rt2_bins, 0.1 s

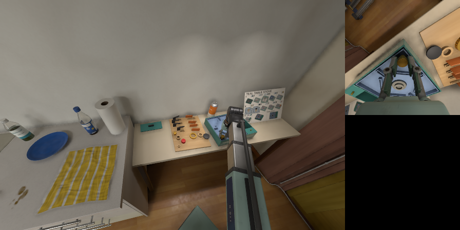R 613 346 97, 0 -1 -100, -45 89 -1, 26. Base. Camera 10 230 789, 48 53 -70, 74 -67 0

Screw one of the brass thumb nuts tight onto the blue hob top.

0 128 128 128 127 128 115 195 128 128 128
